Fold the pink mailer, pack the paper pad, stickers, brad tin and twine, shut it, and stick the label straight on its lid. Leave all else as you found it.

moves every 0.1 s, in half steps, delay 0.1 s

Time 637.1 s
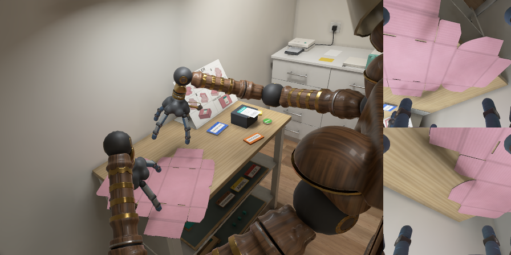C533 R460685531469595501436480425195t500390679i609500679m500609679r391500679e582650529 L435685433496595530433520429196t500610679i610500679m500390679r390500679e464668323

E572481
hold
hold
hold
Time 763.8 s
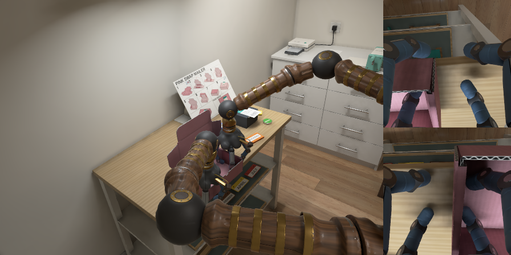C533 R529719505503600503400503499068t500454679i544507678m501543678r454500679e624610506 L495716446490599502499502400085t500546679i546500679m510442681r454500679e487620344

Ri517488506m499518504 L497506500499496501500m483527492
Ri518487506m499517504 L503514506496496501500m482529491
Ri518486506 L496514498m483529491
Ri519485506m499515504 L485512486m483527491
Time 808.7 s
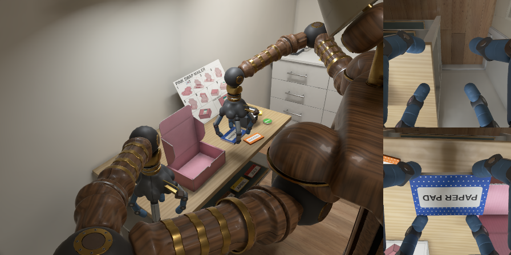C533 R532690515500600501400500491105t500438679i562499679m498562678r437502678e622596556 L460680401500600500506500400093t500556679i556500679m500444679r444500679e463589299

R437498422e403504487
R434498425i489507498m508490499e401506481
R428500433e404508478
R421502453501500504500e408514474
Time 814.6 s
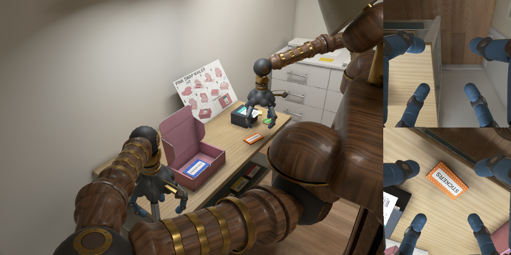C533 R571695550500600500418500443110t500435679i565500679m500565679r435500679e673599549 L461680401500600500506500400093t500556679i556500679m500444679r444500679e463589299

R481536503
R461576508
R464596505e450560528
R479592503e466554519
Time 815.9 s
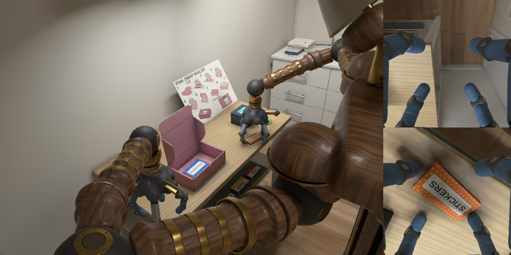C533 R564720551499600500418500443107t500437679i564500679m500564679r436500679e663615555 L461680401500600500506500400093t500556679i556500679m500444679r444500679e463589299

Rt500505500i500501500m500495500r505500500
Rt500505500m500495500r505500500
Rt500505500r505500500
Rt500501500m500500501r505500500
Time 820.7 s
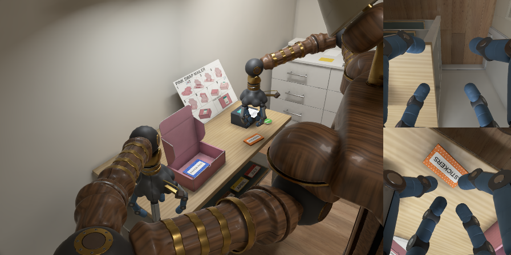C533 R562693548500600500416500445044t500469679i534500679m500532679r487500679e664599552 L461680401500600500506500400093t500556679i556500679m500444679r444500679e463589299

Rt500505500i495500500m500495500r506500499
Rt500505500i495500500m500495500
Rt500505500i495500500m500495500
Rt500505500i495500500m500495500r501500500
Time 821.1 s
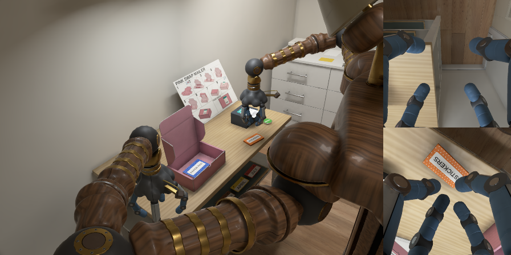C533 R562693548500600500416500445032t500475679i529500679m500527679r493500679e664599552 L461680401500600500506500400093t500556679i556500679m500444679r444500679e463589299

Rt500505500i495500500m500495500
Rt500505500i495500500m500495500
Rt500505500i495500500m500495500
Rt500505500i494500500m500494500
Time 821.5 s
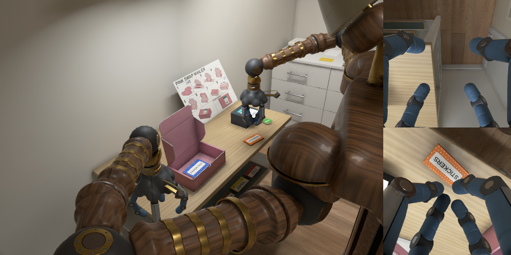C533 R562693548500600500416500445020t500481679i523500679m500521679r494500679e664599552 L461680401500600500506500400093t500556679i556500679m500444679r444500679e463589299

Rt500505500i494500500m500494500
Rt500506500i494500500m500494500
Rt500506499i494500499m500494499
Rt500507499i494500499m500493499
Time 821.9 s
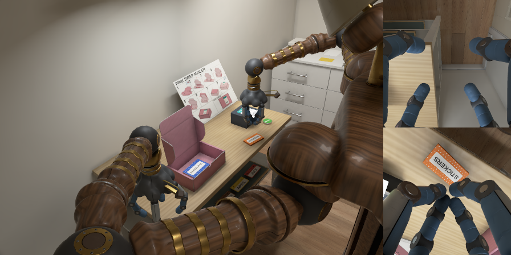C533 R562693548500600500416500445011t500486680i517500679m500516680r494501679e664599552 L461680401500600500506500400093t500556679i556500679m500444679r444500679e463589299

Rt500500499i498500500m500498499r493499500
R504508499t500494499i505500500m500504498r487499500
R506518500500498500500t500487500i512500500m499510498r483499500
R506522500t500484499i517500500m499515499r480500500
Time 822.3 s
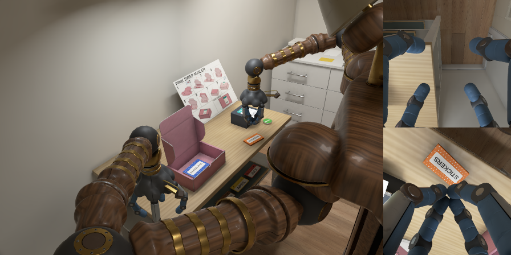C533 R562695548500600500416500445012t500484679i515500679m501516679r486500679e664600552 L461680401500600500506500400093t500556679i556500679m500444679r444500679e463589299

R507522499500498500500t500483499i519500500m500518500r480500500
R507522499500498500500t500483499i519500500m500519500r480500500
R507522499500498500500t500482500i519500501m500520501r481500501
R507522499501498501500t500482500i519500500m500520500r481500500
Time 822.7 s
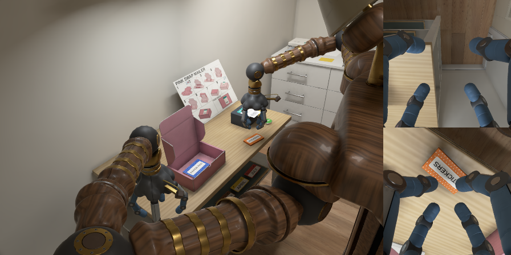C533 R563700549500600500417500444054t500462679i536500678m500536678r463500678e664604553 L461680401500600500506500400093t500556679i556500679m500444679r444500679e463589299

R506520498501498501500t500482500i519500500m500519500r481500500
R504512499500498500500t500482500i519500500m500519500r481500500e494506502
Rt500487500i515500500m500514500r485500500e491500502
Rr491500500
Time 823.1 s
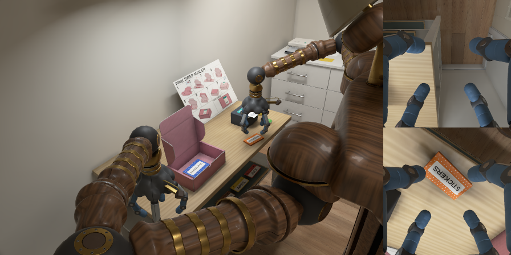C533 R564704549500600500418500442100t500439679i559500679m500559679r441500679e665605553 L461680401500600500506500400093t500556679i556500679m500444679r444500679e463589299

hold
R501504499
R501538499
R500576497e488546511
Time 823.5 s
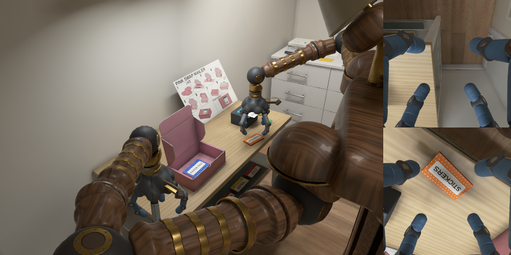C533 R564705549500600500418500442109t500435679i565500679m500565679r435500679e664607554 L461680401500600500506500400093t500556679i556500679m500444679r444500679e463589299

R501578499e482546510
R501556499e485534508
R501528499
hold
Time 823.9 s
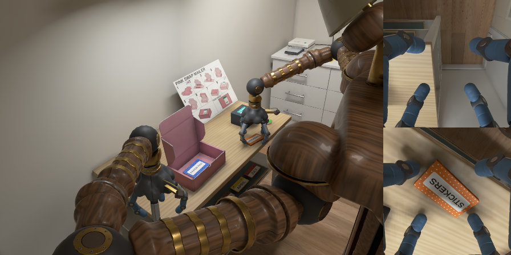C533 R564720549500600500418500442110t500435679i565500679m500565679r435500679e662615555 L461680401500600500506500400093t500556679i556500679m500444679r444500679e463589299

hold
hold
Rt500502500i498500500m500498500r502500500
Rt500505500i495500500m500495500r505500500
Rt500505500
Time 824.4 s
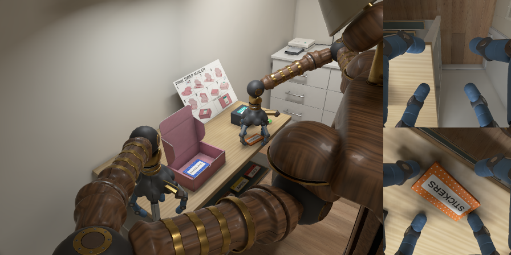C533 R564720548500600500418500442107t500437679i564500679m500564679r436500679e662615555 L461680401500600500506500400093t500556679i556500679m500444679r444500679e463589299

Rt500505500i495500500m500495500r505500500
Rt500505500i495500500m500495500r505500500
Rt500505500i495500500m500495500r505500500
Rt500501500i495500500m500495500r505500500
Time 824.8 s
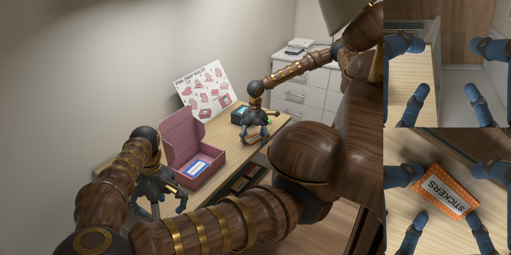C533 R564720548500600500418500442097t500442679i558500679m500559679r442500679e662615555 L461680401500600500506500400093t500556679i556500679m500444679r444500679e463589299

Ri499500500m500501500r505500500
Rr505500500
Rm500501500r505500500
Rr505500500
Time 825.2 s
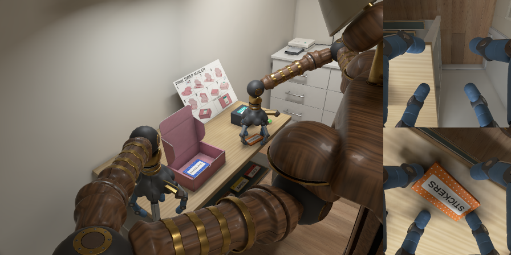C533 R564720548500600500418500442098t500442679i558500679m500560679r447500679e662615555 L461680401500600500506500400093t500556679i556500679m500444679r444500679e463589299

Rr505500500
Rr505500500
Rr505500500
Rr505500500
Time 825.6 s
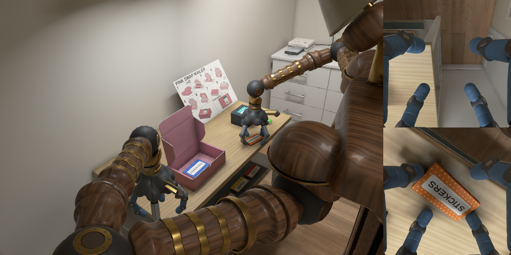C533 R564720548500600500418500442098t500442679i558500679m500560679r453500679e662615555 L461680401500600500506500400093t500556679i556500679m500444679r444500679e463589299

Rr505500500
Rr505500500
Rr505500500
Rr505500500
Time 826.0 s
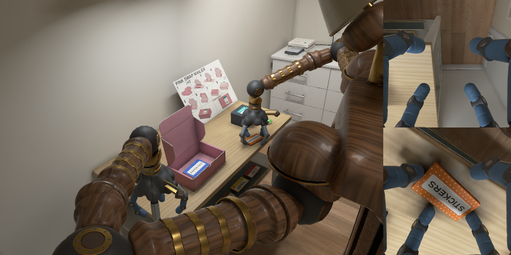C533 R564720548500600500418500442098t500442679i558500679m500560679r459500679e662615555 L461680401500600500506500400093t500556679i556500679m500444679r444500679e463589299

Rr505500500
Rr505500500
Rr505500500
Rr505500500
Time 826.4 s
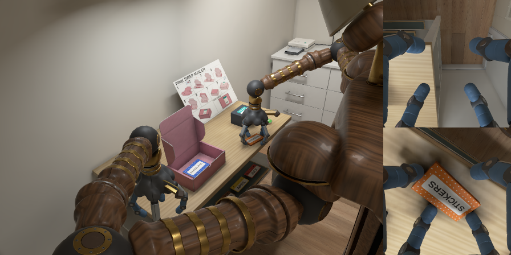C533 R564720548500600500418500442098t500442679i558500679m500560679r464500679e662615555 L461680401500600500506500400093t500556679i556500679m500444679r444500679e463589299

Rr501500500
Rt500504499i495500499m500495499r504500498
Rt500507498i490500497m500490498r508500496
Rt500510498i486500497m500487497r511500495
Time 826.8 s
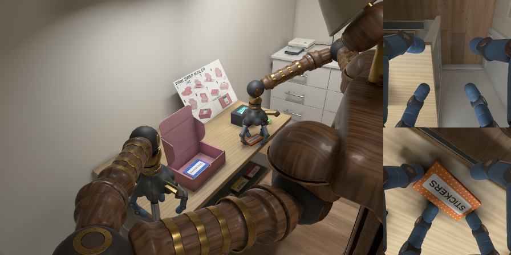C533 R564720548500600500418500442096t500443679i557500679m500559678r467500678e662615555 L461680401500600500506500400093t500556679i556500679m500444679r444500679e463589299

Rr509500496
hold
Rm497488498r507499497
hold
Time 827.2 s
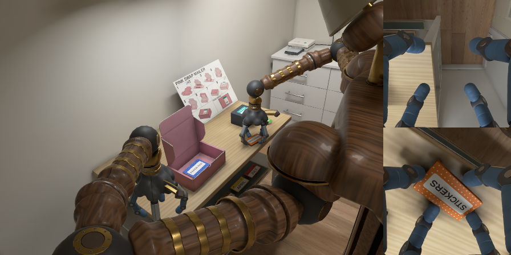C533 R564720548500600500418500442094t500444679i544500676m501558678r469500677e662615555 L461680401500600500506500400093t500556679i556500679m500444679r444500679e463589299

Rt500506499m498491499r505500498
Rt500502499m499497499r502500499
Rt500499500i501500500m500501500r499500500
Rt500499500i502500500m500501500r499500500
Rt500499500i503500500m500502500r498500500
Rt500498500i503500500m500502500r498500500
Rm500502500
